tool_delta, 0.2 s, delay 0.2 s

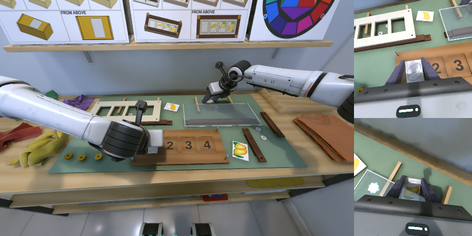R 183 414 544, -17 87 47, 94 0 34, 57. L -106 405 280, -1 82 57, 100 0 2, 57. Base. Head 0 46. Camera 443, 0 72 70, 100 0 0

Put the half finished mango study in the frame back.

R500500500500500500493 L500500500500500500513 B500500500
